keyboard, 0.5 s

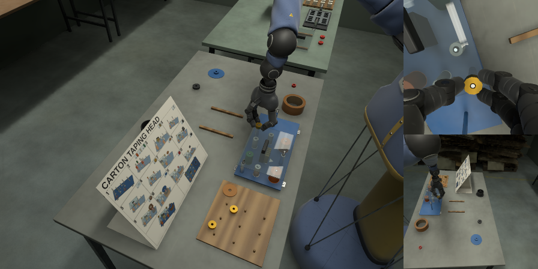R 240 804 823, 0 100 0, -68 0 73, 17, tips 0 -20 177, 15 19 178, -15 20 178. Base. Camera 903, 0 73 69, 100 0 0

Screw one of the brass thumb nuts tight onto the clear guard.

> a3 e48 x17 thumb 0 10 -5 index 0 -7 -3 middle 0 -8 -4
